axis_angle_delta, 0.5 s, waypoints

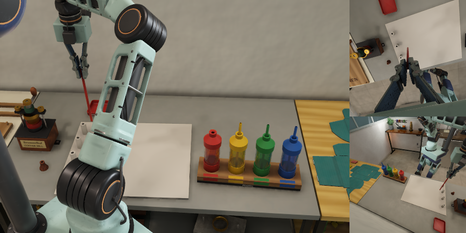R 352 445 360, 0 1 -100, 58 -82 -1, 7. Base. Camera -258 -501 1058, 57 52 -64, 65 -76 -3

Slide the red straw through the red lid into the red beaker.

position: 7.9 -16.6 6.2; rotation: -0.04 0.03 -1.00 8.3; gripper: 0.7
base: 0.0 0.0 0.0
